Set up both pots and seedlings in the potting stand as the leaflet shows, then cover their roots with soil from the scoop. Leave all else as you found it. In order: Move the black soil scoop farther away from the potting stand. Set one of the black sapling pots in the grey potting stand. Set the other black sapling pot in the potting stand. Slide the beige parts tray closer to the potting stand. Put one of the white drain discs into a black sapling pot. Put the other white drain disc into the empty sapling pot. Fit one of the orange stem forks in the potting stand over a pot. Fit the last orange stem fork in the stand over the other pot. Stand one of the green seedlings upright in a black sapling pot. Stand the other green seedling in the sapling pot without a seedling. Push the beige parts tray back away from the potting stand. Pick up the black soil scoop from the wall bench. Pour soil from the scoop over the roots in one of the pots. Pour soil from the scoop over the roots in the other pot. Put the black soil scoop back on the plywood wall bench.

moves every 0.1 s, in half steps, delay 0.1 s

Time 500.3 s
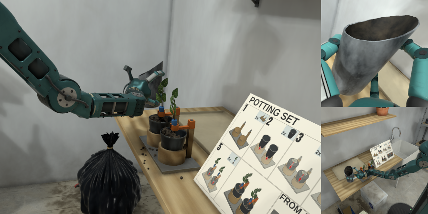C519 R502576539553496584585499447102t500426650i546527653m456526653e439559438

R500540500e500540500
R500538500e500542500
R500538500e499544498
R500542500e500544500
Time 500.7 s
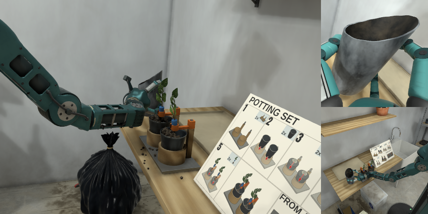C519 R502586539553496585585499447102t500426650i546527653m456526653e439568438

R500544500e500544500
R500536500e497546499
R500524500e496542495
R499510498
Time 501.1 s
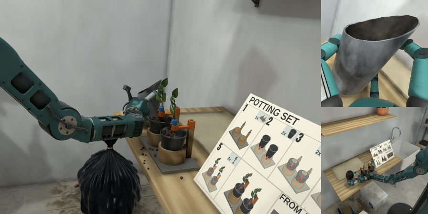C519 R502594539553496584585499447102t500426650i546527653m456526653e439578438

R499502498
hold
hold
hold
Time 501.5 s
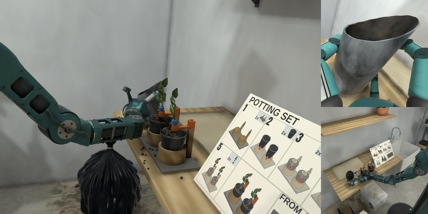C519 R502595539553496584585499447102t500426650i546527653m456526653e439580438

hold
hold
hold
R500508500
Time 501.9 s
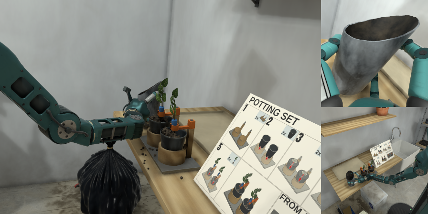C519 R502595539553496584585499447102t500426650i546527653m456526653e439580438

R501518502500502500500
R501518502
R501512502
R500506500
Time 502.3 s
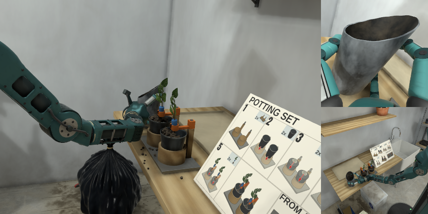C519 R502598540554496584584499446102t500426650i546527653m456526653e439580439

hold
hold
hold
hold
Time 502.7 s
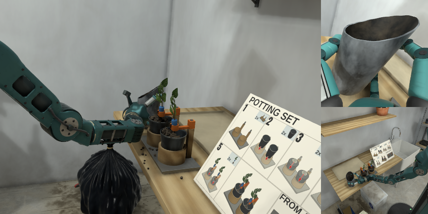C519 R502599540554496584584499446102t500426650i546527653m456526653e440579439

hold
Rt500518502i491495499m507496499
Rt500505501i498499500m502499500
Rt500499500i501500500m499500500
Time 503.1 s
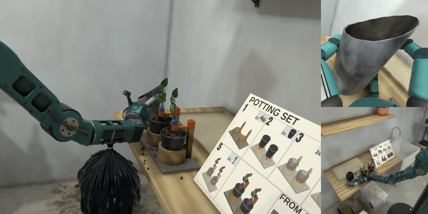C519 R502599540554496584584499446103t500426650i546527653m456526653e440579439

Rt500499500i501501500m499501500
Rt500499500i502501500m498501500
Rt500499500i503502500m497502500
Rt500498501i508505500m492505500
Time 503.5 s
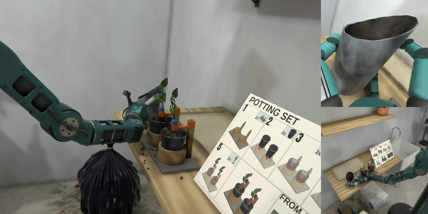C519 R502599540554496584584499446107t500422650i548528653m454526653e440579439

Rt500497501i515509499m484509499
Rt500494501i517510499m482510499
Rt500497502i513507499m485509499
hold
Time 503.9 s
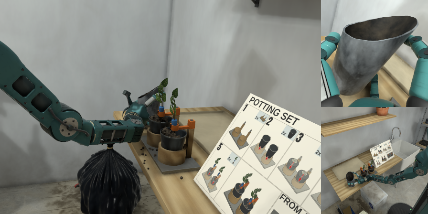C519 R502599540554496584584499446136t500417651i564537652m438536653e440579439

Rt500502501i502501500
Rt500504500
Rt500504500
hold
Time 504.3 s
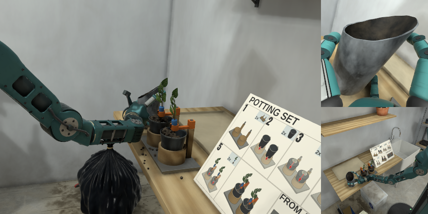C519 R502599539554496584584499446142t500420652i568539652m432539652e440579439

hold
hold
hold
hold
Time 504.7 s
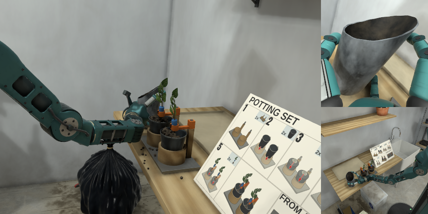C519 R502599539554496584584499446141t500421652i568539652m432539652e440579439

R488492487500504500500t500498500i502501500m498501500
R478484472500508500500t500495500i505503500m495503500
R467480462500510500500
R460478460500514500500
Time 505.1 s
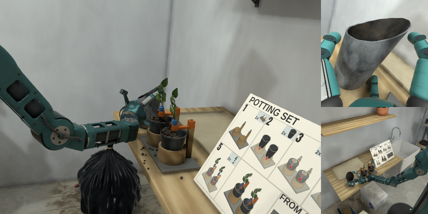C519 R499597536557497582582499443148t500417652i571541652m428541652e435584435

R450478458500516500500
R441478455502518499500
R437478452502520499500
R440478453502520499500
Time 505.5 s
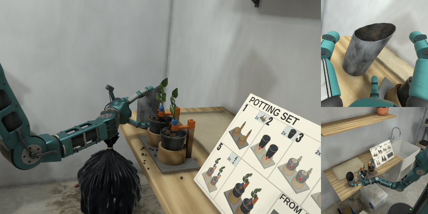C519 R488592526567497574574499433148t500416652i573542652m427542652e420593424

R450482462501516497500
R465486473501510497500
R484492487502506499500
R495498498
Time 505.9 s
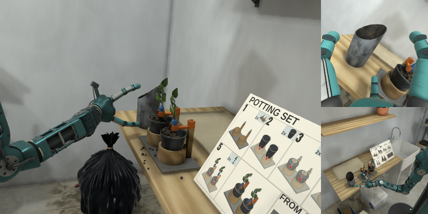C519 R479589518574496567567499426148t500416652i573542652m427542652e409596414

hold
hold
hold
hold
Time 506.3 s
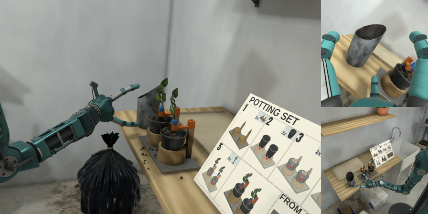C519 R478589518575496566566499425148t500416652i573542652m427542652e408596414

hold
hold
hold
hold
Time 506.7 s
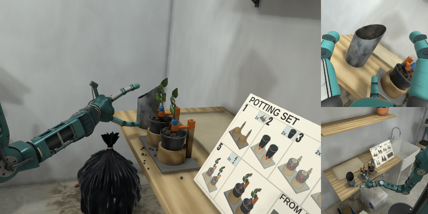C519 R478589519575496566566499425148t500416652i573542652m427542652e408596414

hold
hold
hold
R483488496
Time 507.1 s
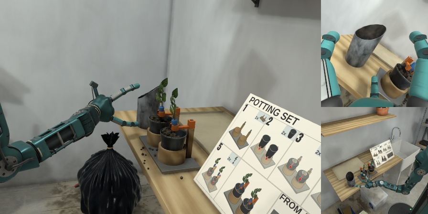C519 R478589518575496566566499425148t500416652i573542652m427542652e408596414

R465476493
R447466491
R438462491
R437460489
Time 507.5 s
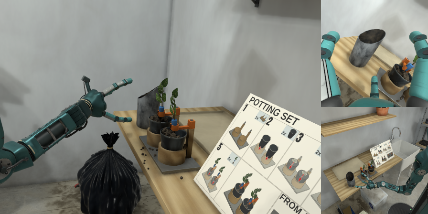C519 R470583517575496566566499425148t500416652i573542652m427542652e405597411

R442462491
R454470493
R467478494
R481488497
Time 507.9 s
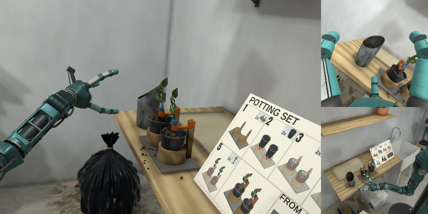C519 R459576515575496566566499425148t500416652i573542652m427542652e402597406

hold
hold
hold
hold
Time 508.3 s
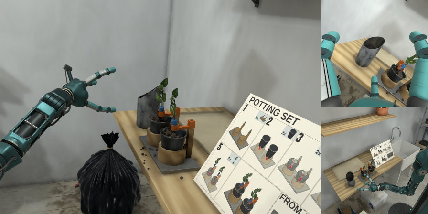C519 R457575515575496566566499425148t500416652i573542652m427542652e402597406

hold
hold
hold
hold
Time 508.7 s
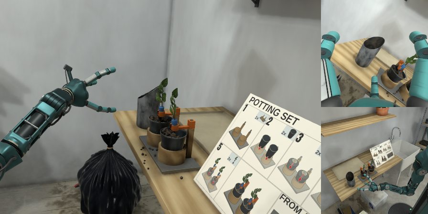C519 R457575515575496566566499425148t500416652i573542652m427542652e402597406

hold
hold
hold
hold
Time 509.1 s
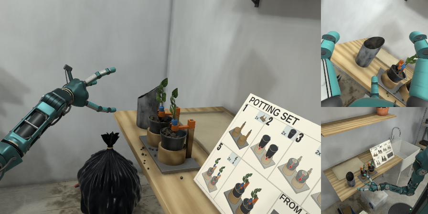C519 R457575515575496566566499425148t500416652i573542652m427542652e402597406

hold
hold
hold
hold
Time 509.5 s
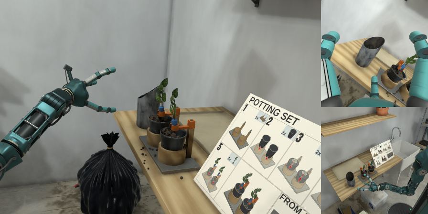C519 R457575515575496566566499425148t500416652i573542652m427542652e402597406

hold
hold
hold
hold
